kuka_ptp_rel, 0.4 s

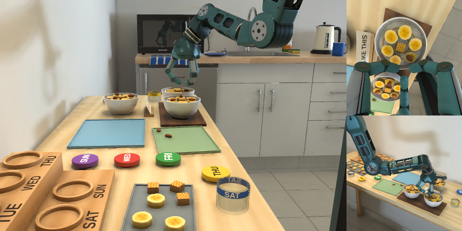R joints 47 14 93 31 -78 131, 413 -274 915, 3 -1 -100, -100 -5 -3, 23, tips 0 -20 136, 17 10 136, -17 10 136. Torso joints 790. Base. Camera 248 832 1109, 18 -95 -26, -98 -18 0

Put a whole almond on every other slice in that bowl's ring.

PTP_REL {A1 -7.37, A2 -3.95, A3 7.10, A4 6.23, A5 -13.43, A6 -13.70}
GRIP(25.0)
